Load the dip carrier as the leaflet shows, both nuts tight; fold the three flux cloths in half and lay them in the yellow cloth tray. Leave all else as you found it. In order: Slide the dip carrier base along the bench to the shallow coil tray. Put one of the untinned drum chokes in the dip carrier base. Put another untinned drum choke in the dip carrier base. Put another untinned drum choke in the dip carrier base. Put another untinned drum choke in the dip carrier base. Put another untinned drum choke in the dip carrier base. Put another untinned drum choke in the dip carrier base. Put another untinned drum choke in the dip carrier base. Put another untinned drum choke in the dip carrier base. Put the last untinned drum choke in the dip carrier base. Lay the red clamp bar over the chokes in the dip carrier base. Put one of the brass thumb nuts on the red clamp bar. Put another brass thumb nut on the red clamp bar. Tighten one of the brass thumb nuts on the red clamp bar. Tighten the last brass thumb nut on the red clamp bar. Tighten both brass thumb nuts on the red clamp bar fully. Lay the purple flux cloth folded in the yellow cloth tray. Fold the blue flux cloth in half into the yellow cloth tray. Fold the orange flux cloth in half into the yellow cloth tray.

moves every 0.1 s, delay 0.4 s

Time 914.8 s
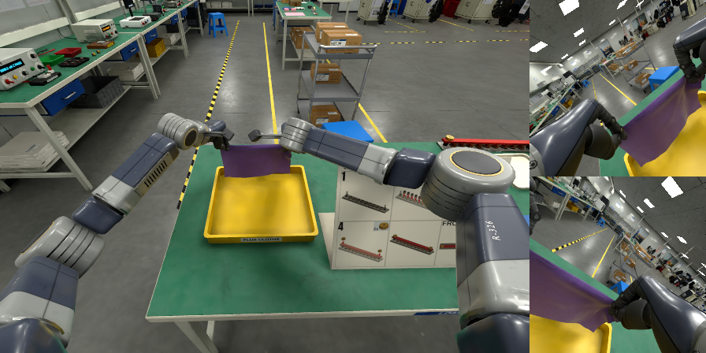C543 R517609404504595531507468595000t513550622i522544623m500556624r490543556l478542551e575560313 L466608403516595528483531406000t512453619i522458623m505440623r490457556l478458551e411589301 E500543

R501508495 L500507496
R501507499 L500507499
R501507502 L500507502
R501507503 L500507503
R500507503 L500507503
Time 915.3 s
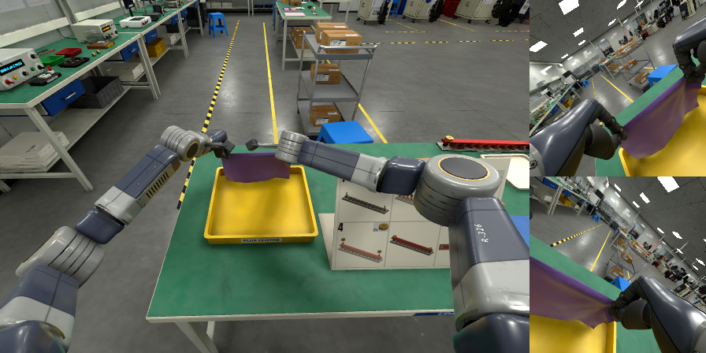C543 R517616402505595531512469594000t513550622i522544623m500556624r490543556l478542551e573563313 L466614401516594529483531406000t512453619i522458623m505440623r490457556l478458551e411593298 E500543

R500506503 L500507502
R500506501 L500506501
R501505498 L500505498
R501505495 L500505495
R501506493 L500505493
